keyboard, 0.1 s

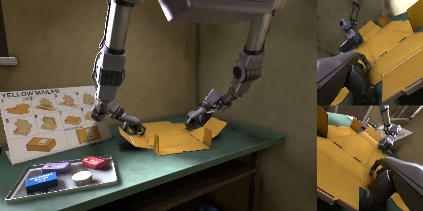R 187 339 1109, -11 99 -3, -95 -12 -28, 27, tips 16 17 108, 23 75 110, 5 44 74, -11 40 66, -27 38 59. L -130 339 1018, 11 99 3, -95 11 -27, 28, tips 16 -16 108, 23 -75 109, 5 -44 74, -11 -40 66, -27 -38 59. Base. Camera 1109, 0 17 99, 100 3 0

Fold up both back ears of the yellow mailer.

R> x2 L> r4 l1 x2
